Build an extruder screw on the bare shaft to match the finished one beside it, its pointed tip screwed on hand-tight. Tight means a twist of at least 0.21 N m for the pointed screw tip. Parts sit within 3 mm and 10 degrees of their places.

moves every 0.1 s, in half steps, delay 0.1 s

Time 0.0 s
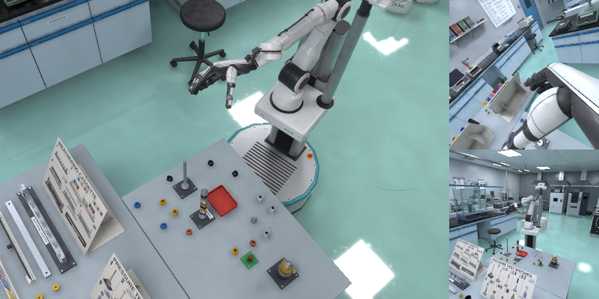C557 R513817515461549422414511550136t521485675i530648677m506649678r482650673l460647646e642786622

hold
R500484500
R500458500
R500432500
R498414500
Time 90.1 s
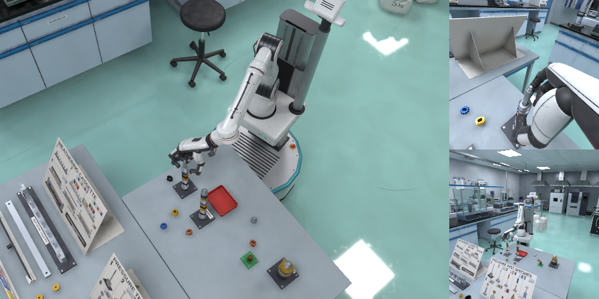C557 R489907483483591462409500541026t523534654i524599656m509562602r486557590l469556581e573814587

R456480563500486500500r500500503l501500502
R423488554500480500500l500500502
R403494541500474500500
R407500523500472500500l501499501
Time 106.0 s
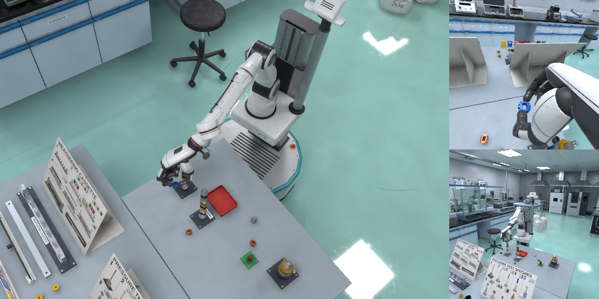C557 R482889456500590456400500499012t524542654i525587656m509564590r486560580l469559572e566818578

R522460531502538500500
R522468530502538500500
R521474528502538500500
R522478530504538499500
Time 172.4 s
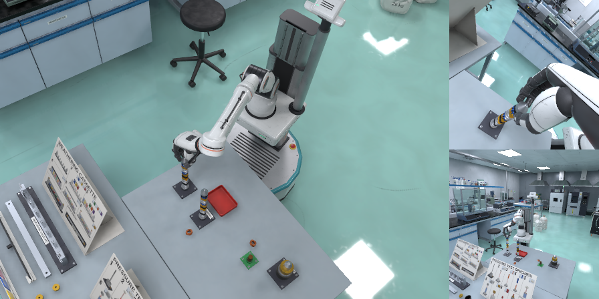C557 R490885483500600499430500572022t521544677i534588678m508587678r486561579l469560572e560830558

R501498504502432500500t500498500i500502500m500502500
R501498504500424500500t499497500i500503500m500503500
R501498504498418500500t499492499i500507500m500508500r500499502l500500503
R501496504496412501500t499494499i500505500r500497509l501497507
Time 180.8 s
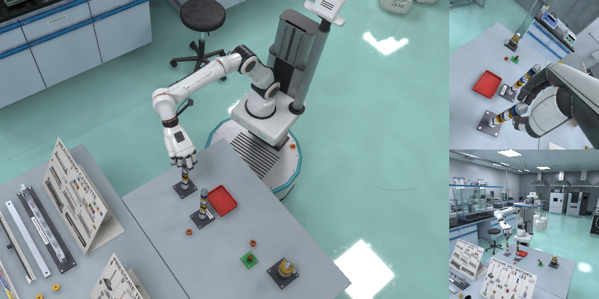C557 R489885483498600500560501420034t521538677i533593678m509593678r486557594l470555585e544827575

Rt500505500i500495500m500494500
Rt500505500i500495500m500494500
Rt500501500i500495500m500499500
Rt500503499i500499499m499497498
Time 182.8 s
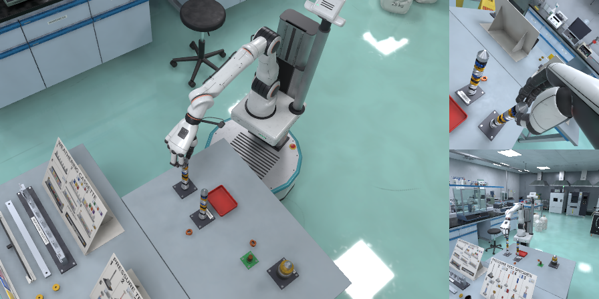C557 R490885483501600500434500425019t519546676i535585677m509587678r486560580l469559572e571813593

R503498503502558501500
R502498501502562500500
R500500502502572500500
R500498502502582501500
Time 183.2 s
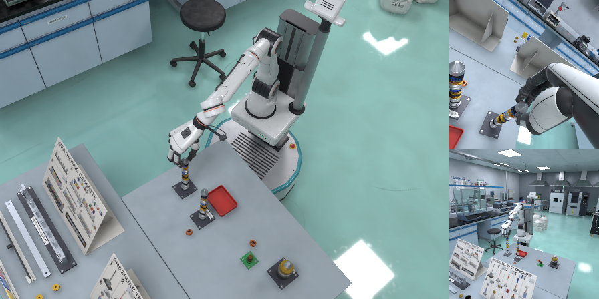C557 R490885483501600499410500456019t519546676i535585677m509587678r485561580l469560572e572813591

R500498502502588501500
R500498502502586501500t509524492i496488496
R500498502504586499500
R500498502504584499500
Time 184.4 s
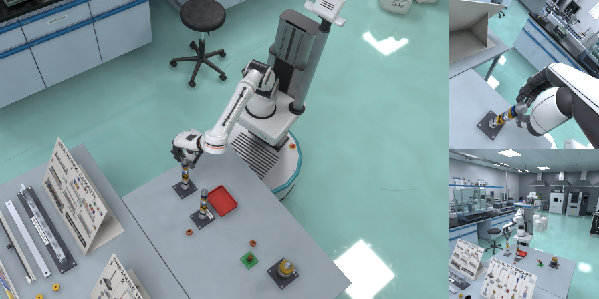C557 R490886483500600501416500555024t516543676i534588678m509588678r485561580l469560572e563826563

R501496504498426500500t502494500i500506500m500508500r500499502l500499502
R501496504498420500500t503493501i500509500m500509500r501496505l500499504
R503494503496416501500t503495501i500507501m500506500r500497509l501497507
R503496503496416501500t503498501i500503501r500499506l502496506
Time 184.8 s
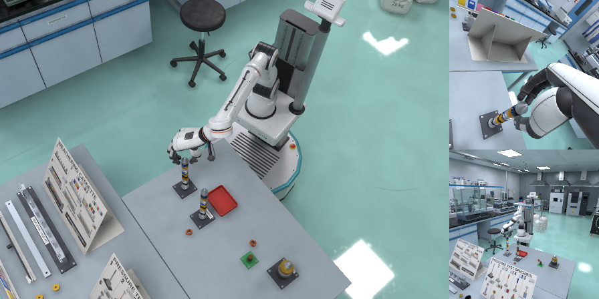C557 R490886483501600502400500506038t519537676i534596678m509596678r486558583l468559575e568818576

R501496504496416501500t502500500r500500503l501498506
R499494504496426501500r500500503l501499505
R499494504496436499500t501506500i500495500m500496500r500499506l501500504
R501496504496444499500i500493500m500494500
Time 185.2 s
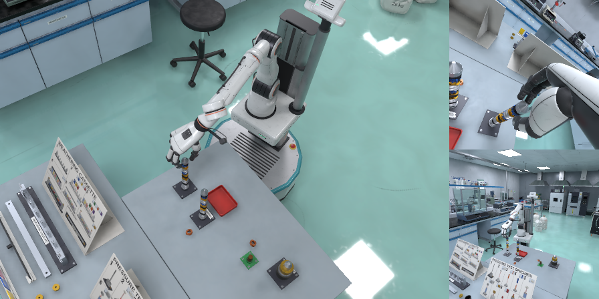C557 R490886483500600502414501449039t521537677i534597679m509597678r486557590l470555583e572813590

R499496504496454501500t500505500i500493500m500494500l500500501
R499496504496474501500t500505500i500493500m500494500
Rt500504500i500493500m500494500
Rt500505500i499498500m500494500
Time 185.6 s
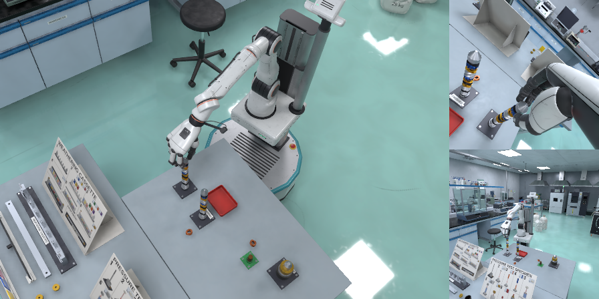C557 R490885483500600501431500428023t522544677i534588679m509589679r486557594l470555585e572813593

Rt500502499i499496499m500498499
Rt501511497i498492497m500495497r500501497l501500498
Rt502520494i498487496m499491495r500500496l501501496
Rt502525492i498485495m499488495r500500496
R500496502500510500500r500500496l501501496
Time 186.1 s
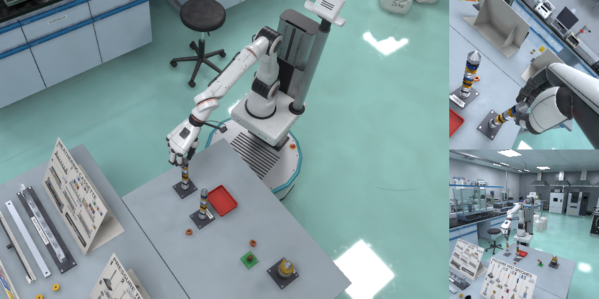C557 R490886483500600500431500428020t521546676i534587679m508587678r486557590l470556581e572813593

R500496502500522500500i497485495m500488495r500500496l501501496
R500498502500536500500t503524492r500501496
R501498504500550500500r500501496l500501497
R501498504500562500500t505517495i498490497m500491496r500501496l500501497
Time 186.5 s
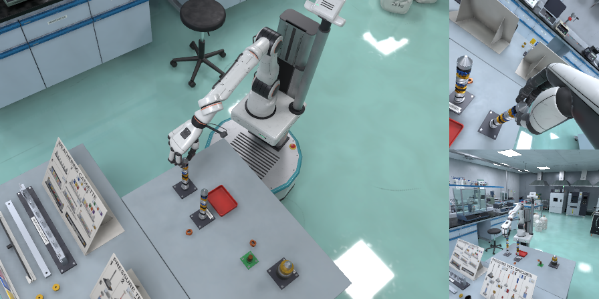C557 R490886483500600499414500448019t517547676i534585678m509588678r486557585l470557577e572813592

R501498504502572500500t508518495m499489496r499501496l500501497
R499498504502582500500t511520494i497489496m499487495r499501497l500501497
R499498504502586500500t513522493i496487495m499486494r499502498
R502498500504584499500t514524492i496485495m500489495r500502498l500501498
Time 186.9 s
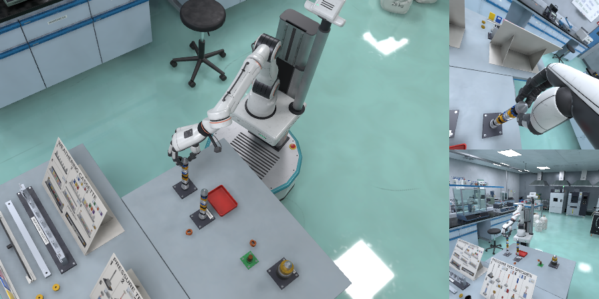C557 R490886483500600498400500505017t514547676i535586678m508585677r486559581l469559573e570816581

R502498500504582499500t514524492m500491496
R501498498504578499500t516524492r500502499
R501500496503566497500
R501500496501540498500t512522493i497486495m499493497
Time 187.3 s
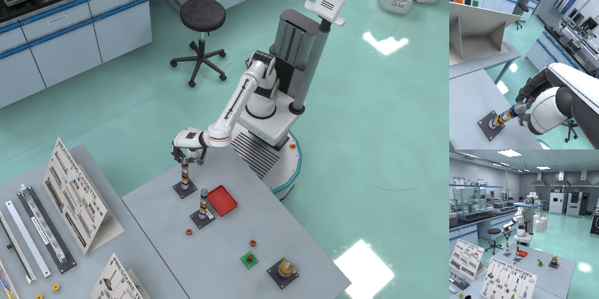C557 R490886484499600499416500554014t511549675i535586679m509582676r486561580l469560572e565823568

hold
R499498496
hold
Rt511514497i498490497m500495498
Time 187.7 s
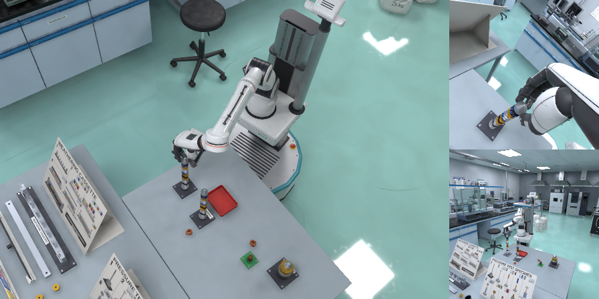C557 R490886484499600500422499563012t508550674i535585678m508582676r486561580l469560572e562827562

Rt503504499i499497499m500499499
R501492496t500499500i500501500m500501500
R501480498t501499500i500502500m500501500
R502464501t501498500i500502500m500501500
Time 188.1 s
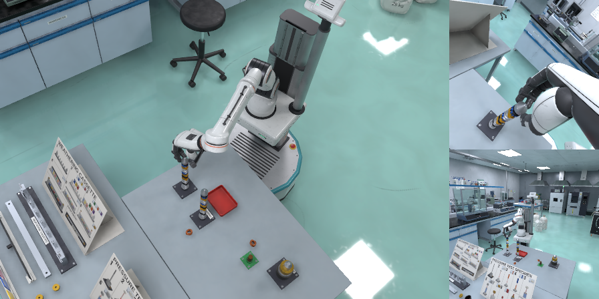C557 R490885483499600500422499563016t507549674i535587679m508585676r486561580l469560572e562827561

R509442510495500503500t501498500i500502500m500501499
R518428522487498507500t503493501i499506500m500506500r500499502l500499502
R530430538483498513500t508487502i499511500m500513501r500496505l501498505
R535440547478500518500t510486502i499512500m501514502r500497509l502496506
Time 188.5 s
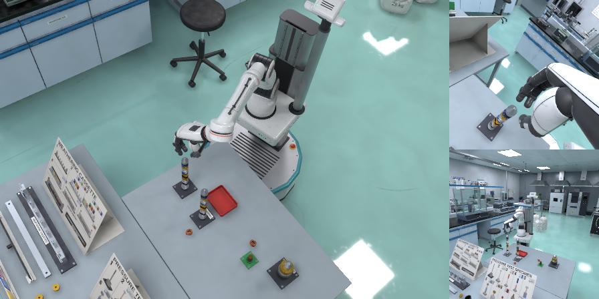C557 R493871487493599492422500562031t511541675i534594678m508592676r486559582l469558574e567821570

R533454541479500516500t508490501m501510501r500500506l501498507
R525464533484500512500t505495501r500500504
R513482517491500506500m500502500r500500503l500500504
R504494507t502499500r500500503
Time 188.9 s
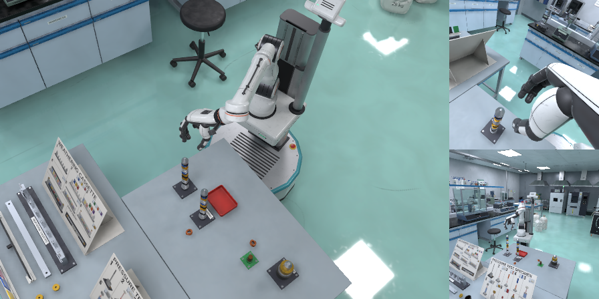C557 R498863493484596479422500562050t520531677i534602679m509602678r486558589l469556581e575814586

Rr500500503l500500502
Rt501500500r500500503l501500502
R500498502r500499502
hold
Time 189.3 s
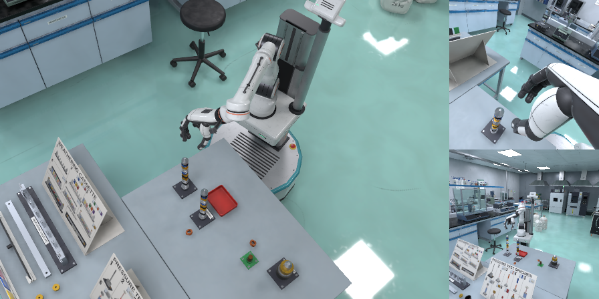C557 R498863493484597479422500562050t521531676i534602679m509602678r486558593l470556584e574814586

hold
hold
hold
hold
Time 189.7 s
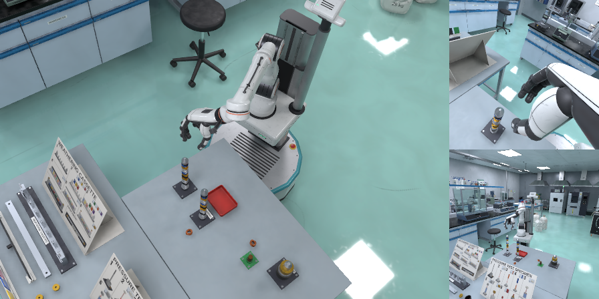C557 R498863493484597480422500562050t521531677i534602679m509602678r486557593l470556584e574814585

hold
hold
hold
hold
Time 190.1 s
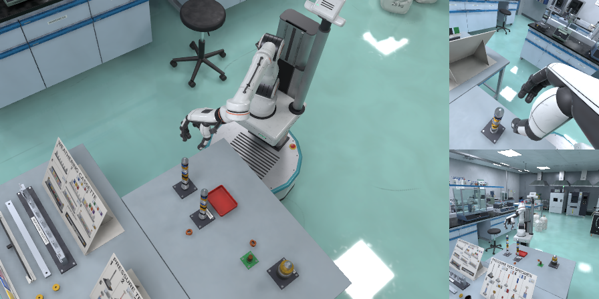C557 R498863493484597480422500562050t521531677i534602679m509602678r486557593l470556584e574814585

done
